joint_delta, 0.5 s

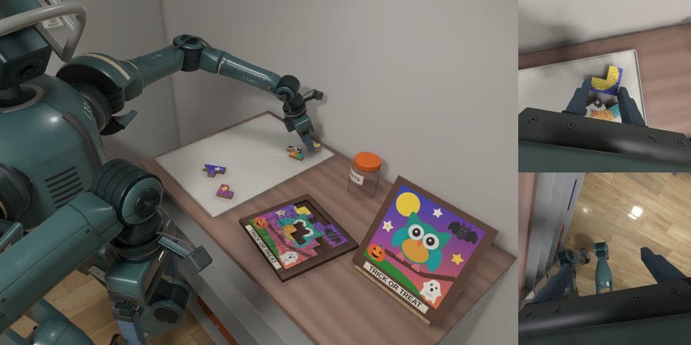R joints 117 58 -95 122 -68 97 -115, 354 -219 251, 0 0 -100, 0 -100 0, 110. L joints 82 75 -98 79 -101 56 36, 503 560 40, 33 16 -93, 45 -89 1, 44. Torso joints 296. Base. Camera 566 -532 756, -15 78 -61, 98 20 1

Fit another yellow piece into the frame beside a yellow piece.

L502523523544560499289497 B500500500
